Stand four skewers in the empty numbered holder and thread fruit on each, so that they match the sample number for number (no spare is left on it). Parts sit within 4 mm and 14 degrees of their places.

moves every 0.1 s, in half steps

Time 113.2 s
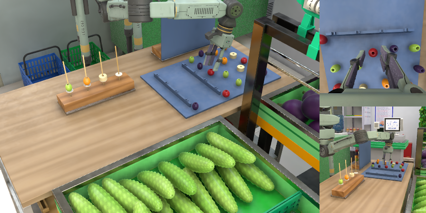C537 R551715609474596485450500587041e478651603

R499530502
R500520500500500500483
R500512500
R500508500
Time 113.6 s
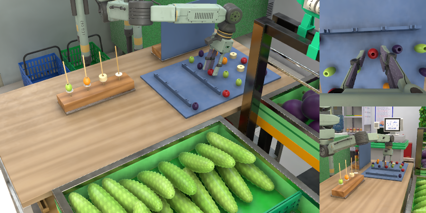C537 R551720609474595485450500586037e479653602

hold
R500502500
hold
hold
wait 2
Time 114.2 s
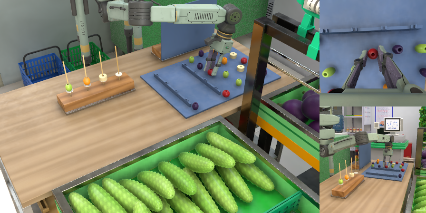C537 R551720609474595485450500586027e479653602

R500476500
R496446500
R474412495501496498500
R445396490501488498500
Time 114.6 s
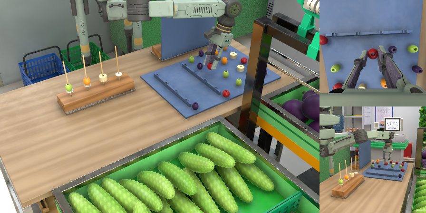C537 R549710608475596485449500586027e475647603

R411414483503476499500
R386438480504464500500e373468479
R370452476504454500500e353482479
R368456477503448499500e347494487
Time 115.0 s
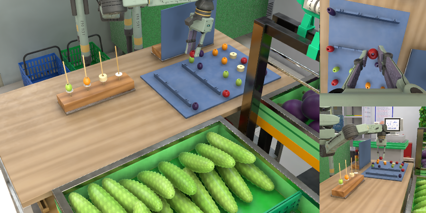C537 R527694605482597481429500571027e450639600

R370456477503446499500e349504499
R370456477502446501500e349516508
R370458476501448503500e358528516
R370458476498450504500e362540522
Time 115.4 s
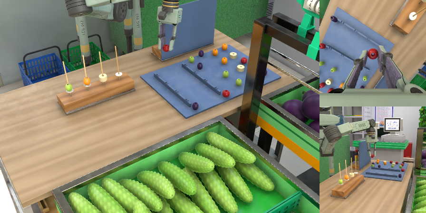C537 R500685600492597476408502538027e417642602

R370458476497450503500e357528547
R369458475497450503500e353512575
R370456477496458505500e364502594
R371456478497466503500e381504601
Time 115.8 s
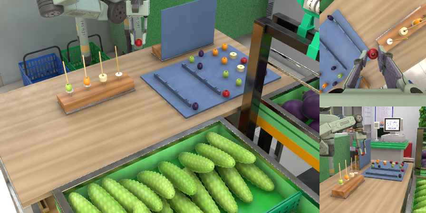C537 R472676596500596471400501505027e387647616

R392464481499480502500e409494597
R419474485e442492574
R454486490
R480494495
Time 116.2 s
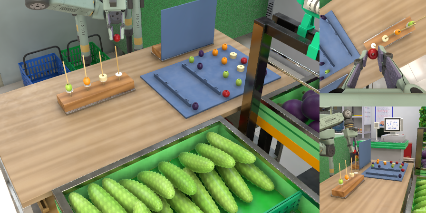C537 R455670593502596471400501496027e373647631

R495498497499500502500
hold
R500500500
hold
hold
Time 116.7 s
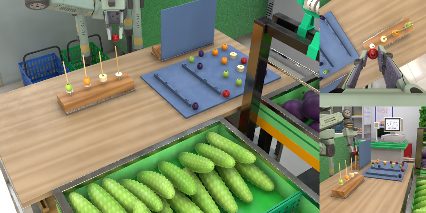C537 R454669592501596471400500496027e373646632

hold
R500502487
R500504476
R500508476
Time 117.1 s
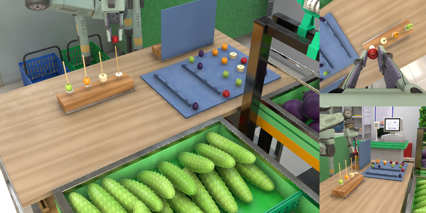C537 R454670589501596471400500496027e373647631

R500512485
R499522493
R499534497
R500558500
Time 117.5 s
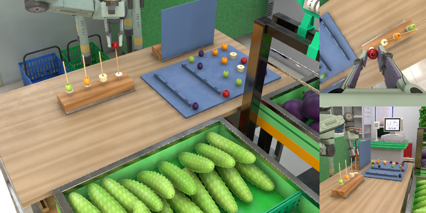C537 R454676588501596471400500496027e373649630

R502576501
R503586499
R503590499
R502586501
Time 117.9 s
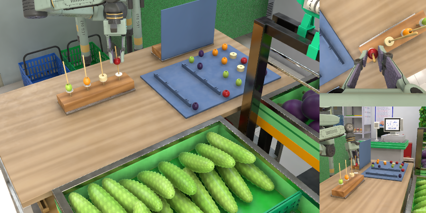C537 R454692587501596471400500496027e370657630

R501582503e488544497
R501554503
R500524500500500500514
R500506500
